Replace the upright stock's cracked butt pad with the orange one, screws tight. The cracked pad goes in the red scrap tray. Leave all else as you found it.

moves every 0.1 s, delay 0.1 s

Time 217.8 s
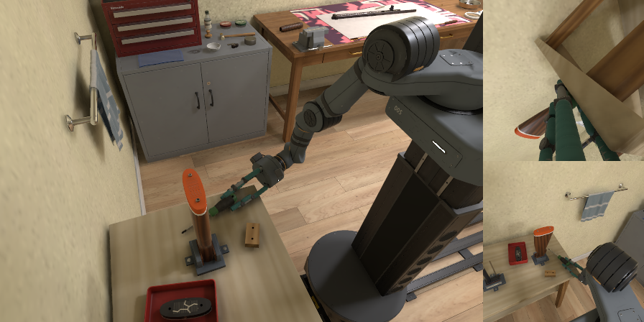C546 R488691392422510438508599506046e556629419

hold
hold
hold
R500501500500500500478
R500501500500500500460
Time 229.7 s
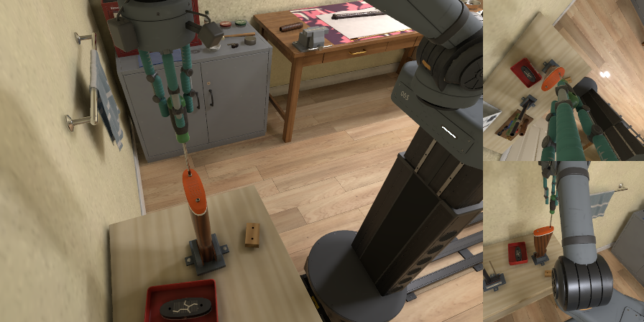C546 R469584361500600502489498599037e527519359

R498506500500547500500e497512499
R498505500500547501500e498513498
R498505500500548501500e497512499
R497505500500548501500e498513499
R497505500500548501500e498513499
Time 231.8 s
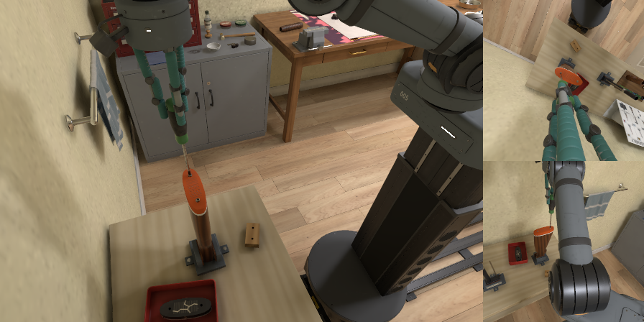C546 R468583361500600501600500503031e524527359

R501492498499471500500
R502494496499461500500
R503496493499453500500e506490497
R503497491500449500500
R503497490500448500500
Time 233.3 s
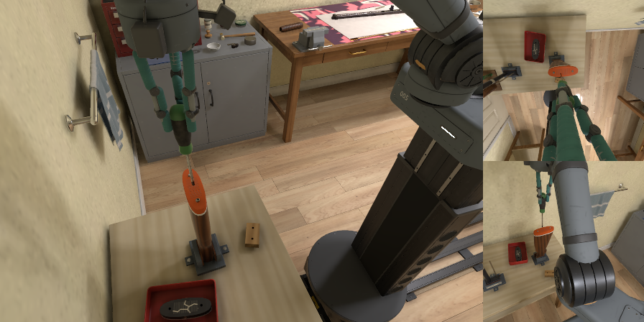C546 R473579348500600500406500534031e531510355

R503501490499447499500
R504501491499447499500
R504501492499449500500
R503501492499453501500
R503501492499461500500
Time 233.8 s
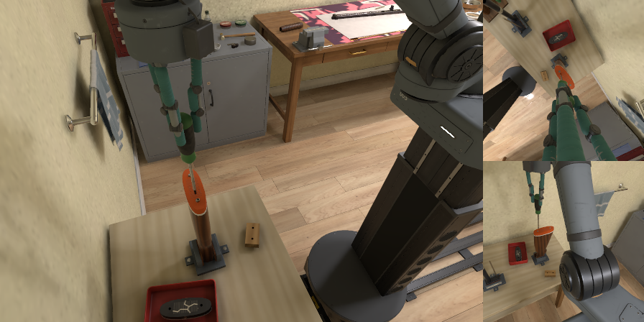C546 R475580343500600500418500443031e532507355

R502502495500469500500
R501502497500478500500
R501502499500486500500
R500501499500493500500
R500500500
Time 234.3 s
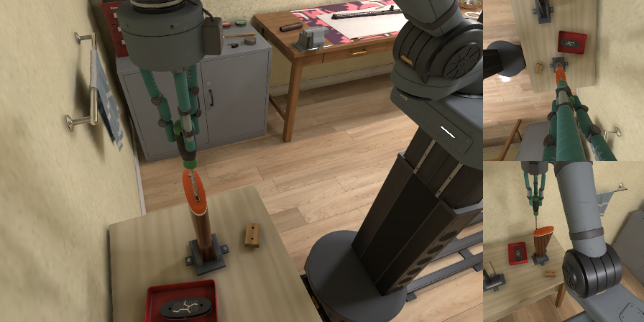C546 R475581341500600500445500417031e532506355

hold
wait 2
R500500502
R500501504
R500502506
R500503505
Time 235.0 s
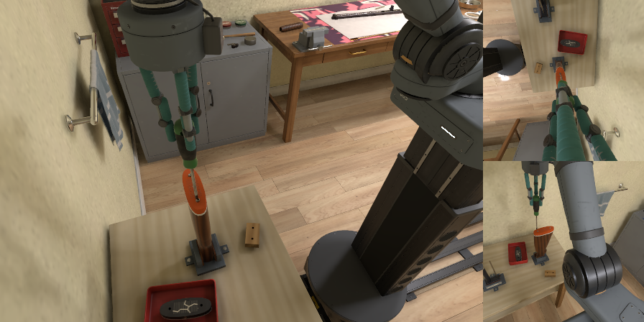C546 R475582342500600500445500417031e532506356

R500504502e501502497
R500504500
R501504498
R501505500
R500505501
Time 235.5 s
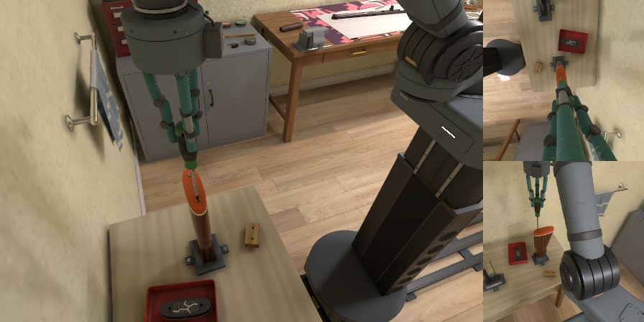C546 R475584343500600500445500417031e533506355

R500506501
R500500500
hold
hold
hold
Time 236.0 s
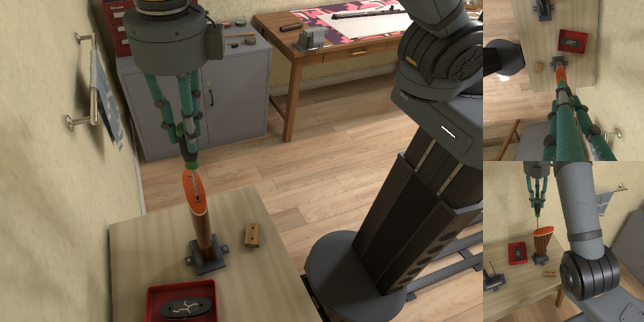C546 R475584343500600500445500417031e533506355

hold
R500500500
R500501500
R500503500500502500500
R500504500500512500500
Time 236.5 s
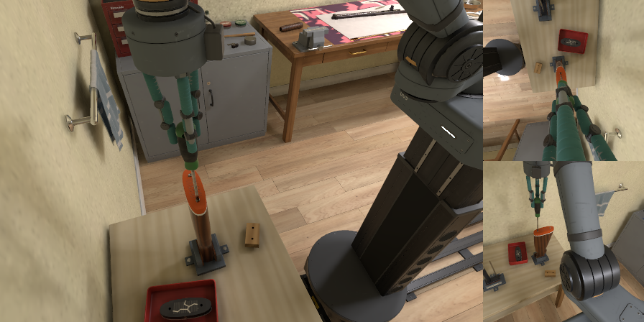C546 R475584343500600500444500417031e533506355

R499505499500528500500
R499506499501539499500
R499506498501544499500
R499505499501546500500
R499505499500546500500
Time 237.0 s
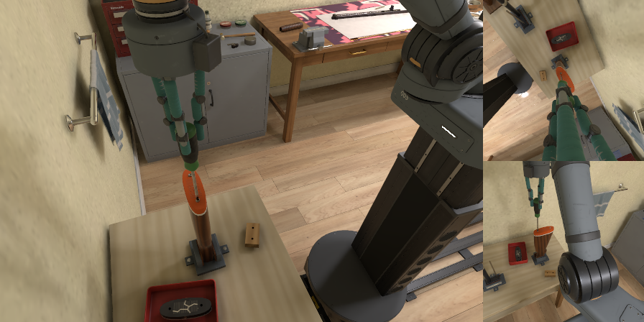C546 R475584343500600500407500464031e533508353

R498505500500546500500
R498505499500547499500e499509495
R498505499501547499500e500510494
R498505499501546500500e500508495
R498505500501546500500e501508496
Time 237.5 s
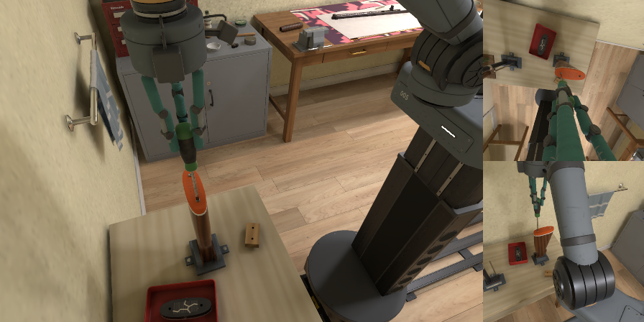C546 R475584342500600500412500547031e532511351

R498505501500546500500
R498505500500546500500
R498505500501547500500
R498505500501547500500
R498505501500547500500
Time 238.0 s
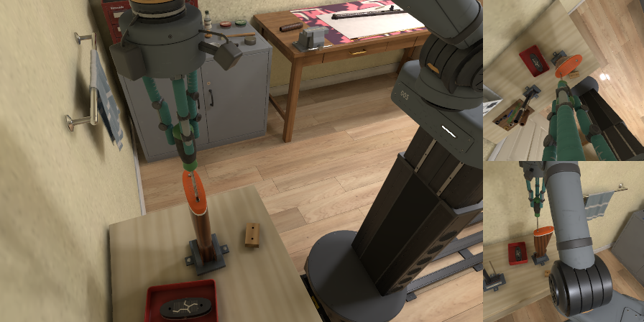C546 R474584342500600500478500597031e532514350

R498505501500541500500
R499505500500529500500
R499505500501521500500
R499505500501518500500
R499505500500517500500e500507498
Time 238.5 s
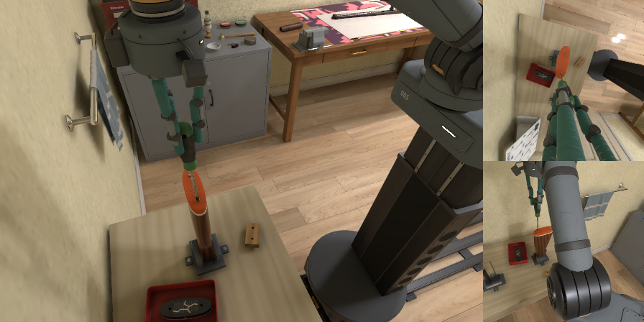C546 R474584343500600500533500594032e532516349

R499504500500517500500
R499504500500517500500
R499504500500518499500
R499500500500496500500
hold
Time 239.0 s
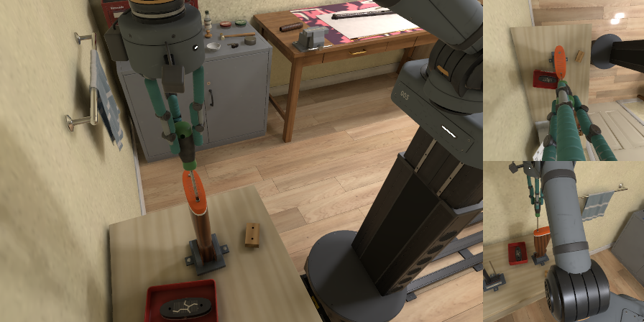C546 R474584343500600500555500583032e532517349

hold
hold
hold
R499493500
R500484502
R504476510500501500500
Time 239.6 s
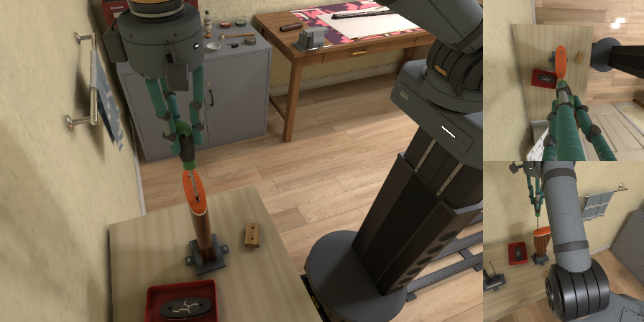C546 R474582343500600500547500588031e532515350

R508474521500503500500
R513482538500504500500
R518497551500504499500
R519516554500504499500
R518531550500505499500e516503518
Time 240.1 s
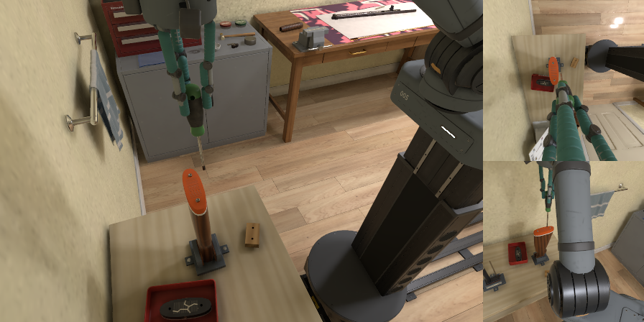C546 R480575361499600500552500585031e540507360

R515543542501506500500
R513550536501506500500
R511555531500507501500
R508558526497507504500
R506558520491506511500
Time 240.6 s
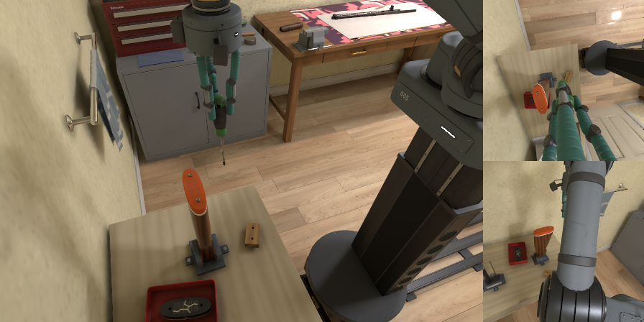C546 R488601382498600499562502579031e544515368

R504556514485506518500e524524529
R503551511481506521500
R501547509481506522500
R499544507481505522500
R499542505480504522500e517549539
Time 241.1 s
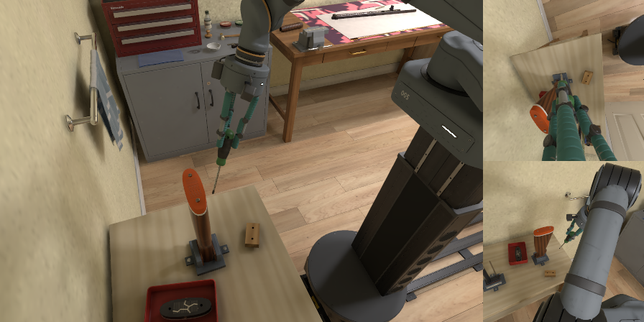C546 R489630389465589471561545565031e556533386

R498539504480504522500e509555540
R497538504480504522500e502563541
R497539503479503523500
R496540503479503523500e496583538
R497538502482502520500e490583535
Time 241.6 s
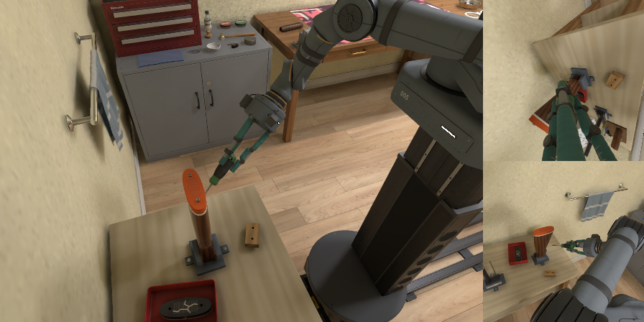C546 R489653391434552446538585536031e558570407

R496537503484502517500e493581525
R499535501486502514500e499580513
R500532501488502512500
R500527500492501509500
R500519501495501505500
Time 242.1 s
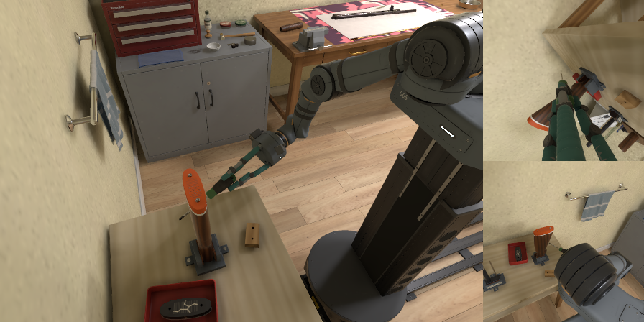C546 R488672391423515438511599510031e557610414

R501511501497501502500
hold
hold
hold
hold
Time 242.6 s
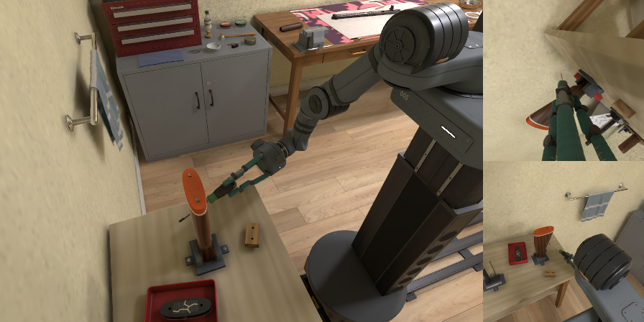C546 R489676391422511439508599507031e558615415

R500503501
R500509500e500511500
R500517500e500518499
R500522500e500523500
R500523500e500524500
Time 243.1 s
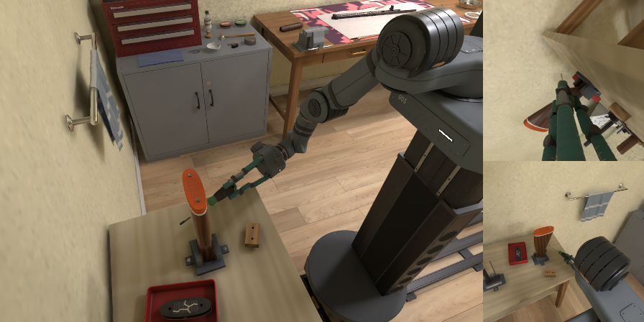C546 R489681392422511439508599507031e558622415

R500520500e500521500
R500512500e500513500
hold
R500500500
hold
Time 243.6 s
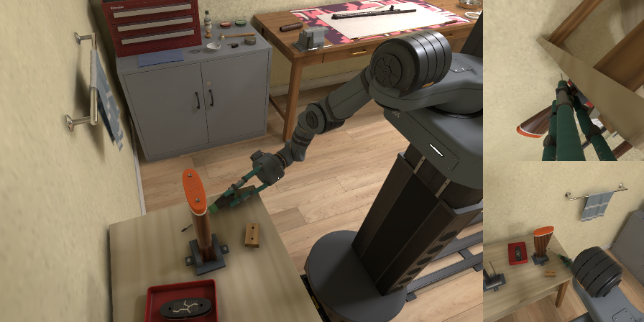C546 R488688391422510439508599506031e558627414

hold
hold
R500502500
R500504500
R500504501
R500505501
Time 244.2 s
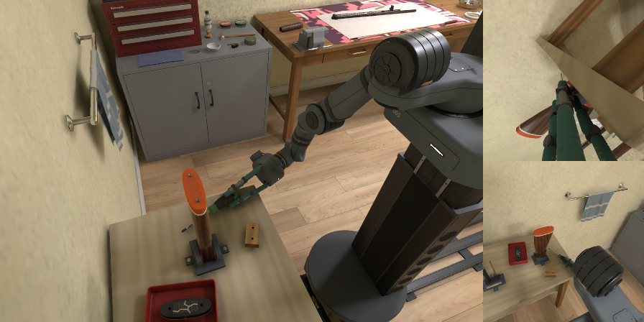C546 R488690392422510439508599506031e558629415

R500505500
R501505500
R501505500
R500505500
R500505500
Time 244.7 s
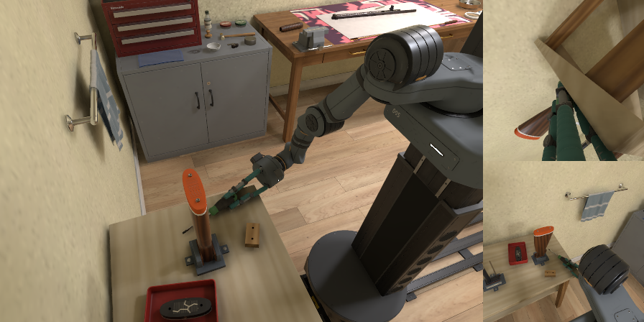C546 R489692392422510439508600506031e558632415

R500500500500500500500
R500500500501500499500
hold
R500500500
hold
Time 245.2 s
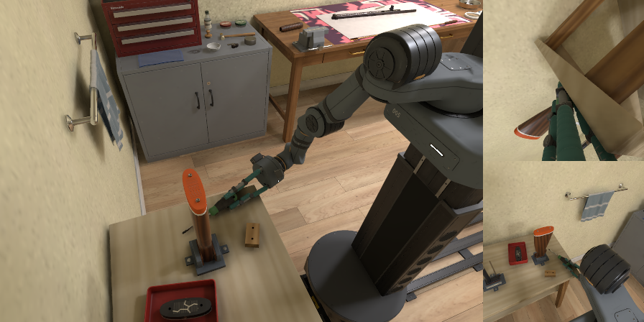C546 R489692392421510439508600506031e558631415

hold
R500500500500500499510
R500499500500499499517
R500498500
R500498500500500500513
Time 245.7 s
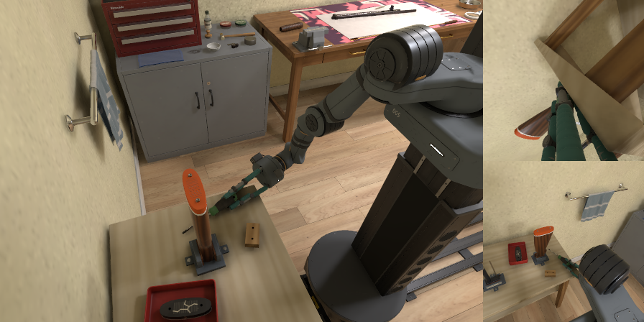C546 R489692392422511438508599506041e558630416

R500498500
R500497500
R504497504
R509498507
R515496512
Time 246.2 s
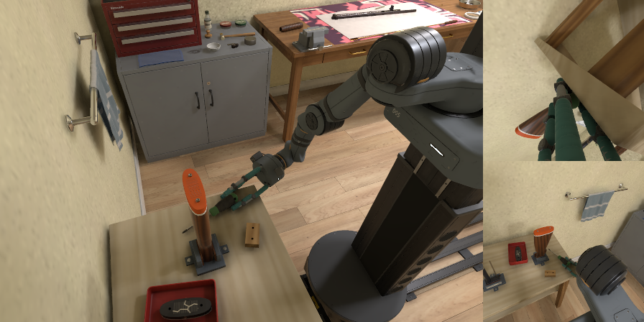C546 R490690393422511438509599507050e559629416

R519493516500500500508
R523488519
R525483520500499500518
R525476520
R523473518500499501509
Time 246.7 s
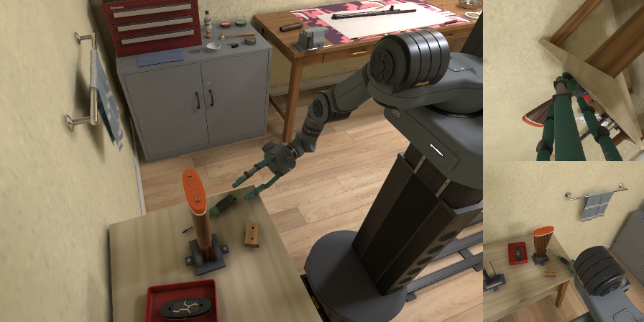C546 R502684402422511439509599507065e566621425

R518475514e513481508
R512481509e508486506
R506489504e504492503
Re501498501
hold
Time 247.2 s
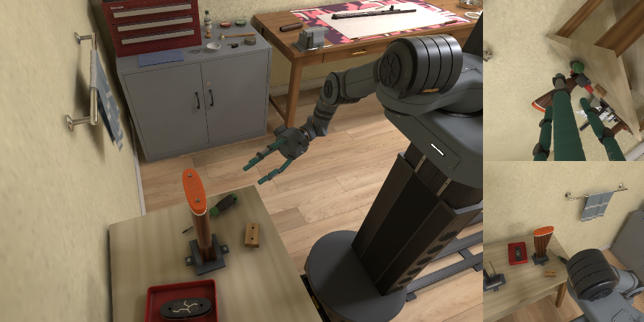C546 R509675408422511439509599507070e571614428

hold
hold
hold
hold
hold
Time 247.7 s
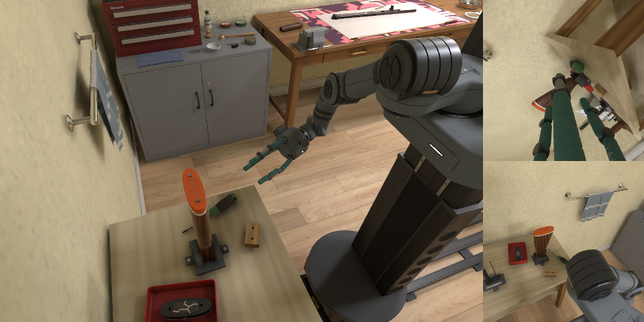C546 R509675408422511438508599507070e570614428

hold
hold
hold
hold
hold
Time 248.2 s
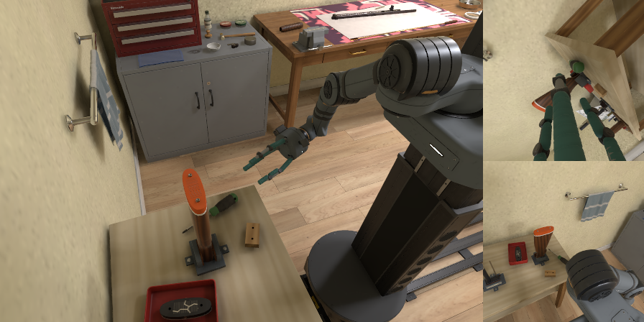C546 R509675408422511438508599507070e570614428

done
